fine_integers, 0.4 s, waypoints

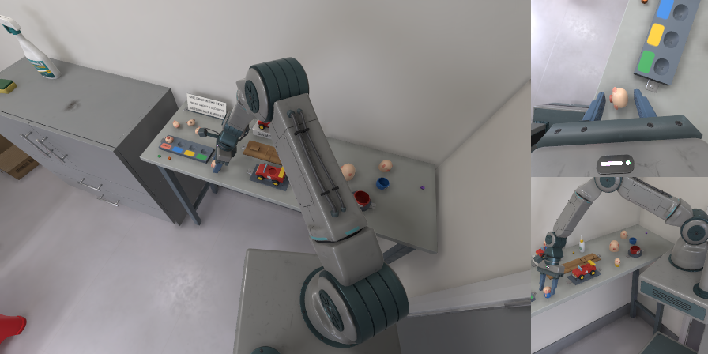R 523 391 39, -7 42 -90, 99 15 -1, 51. Base. Camera -7 156 789, 54 4 -84, 8 -100 0
52325,39075,3870,-18077,-21061,-3950,5120,0,0,0

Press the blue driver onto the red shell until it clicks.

52346,39096,4833,-18079,-21060,-3952,0,9,0,1
